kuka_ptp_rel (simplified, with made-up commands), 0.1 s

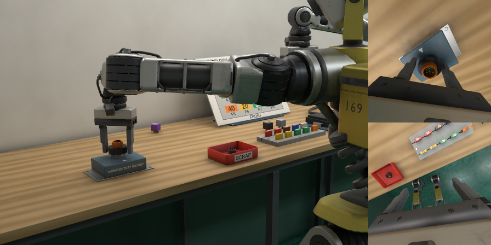R joints 106 34 -82 110 109 -101 79, 369 -101 215, 0 0 -100, 0 -100 0, 110. L joints 110 74 -117 86 96 -82 156, 429 473 67, 0 0 -100, 57 82 0, 65. Torso joints 333. Base. Camera -717 716 407, 91 -36 -23, -37 -93 -3

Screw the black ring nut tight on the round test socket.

L: PTP_REL {A1 -0.04, A2 -0.03, A3 -0.02, A4 -0.04, A5 -0.01, A6 0.05, A7 -0.02}
L: GRIP(24.6)
